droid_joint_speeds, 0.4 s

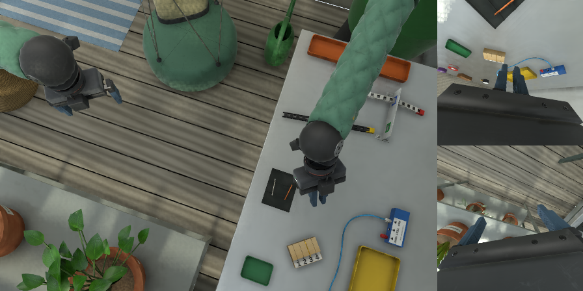R joints 121 58 -101 110 -69 99 -128, 687 -314 238, 0 0 -100, 0 100 0, 110. L joints 114 28 -117 78 86 -58 56, 1037 161 126, 54 3 -84, -5 100 1, 13. Torso joints 454. Camera 1044 -90 965, -24 5 -97, 26 97 -1

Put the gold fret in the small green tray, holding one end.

[0.00, 0.00, 0.00, 0.00, 0.00, 0.00, 0.00, 0.00, -0.23, -0.28, -0.02, -0.48, -0.15, 0.25, 0.01, 0.88, 0.000]
